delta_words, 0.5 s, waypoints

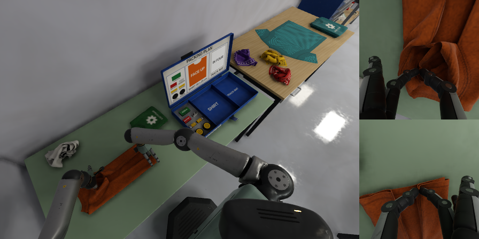R -182 1026 360, 12 98 -13, 65 -18 -74, 0, tips 0 -10 145, 23 89 140, 0 7 148, -23 78 145. L -481 1015 187, -20 97 15, 63 24 -73, 0, tips 0 10 146, 23 -85 143, 0 -7 148, -23 -85 142. Base. Camera 1053, 2 85 52, 100 -3 0

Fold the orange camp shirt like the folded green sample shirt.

R left 3 up 1 away 3 tipleft 1 open 23t500488500i500511491m500513498r500525484 L left 3 up 1 away 4 open 23t500512499i500483487m500487498r500484488 B500500500
